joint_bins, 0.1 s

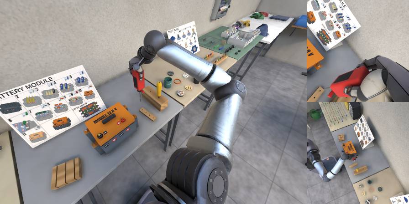R joints 133 87 71 109 -96 -78 24, 463 -354 306, 1 -1 -100, 100 -4 1, 36, tips 13 14 104, 18 62 105, 4 63 105, -10 63 102. Torso joints 825. Base. Head -48 49. Camera 103 -62 645, 44 -49 -75, -75 -66 0

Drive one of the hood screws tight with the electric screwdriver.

129 127 128 127 147 128 100 66 128 128 128 128 128 128 128 128 128 128 128 128 128 128 128 128 128 128
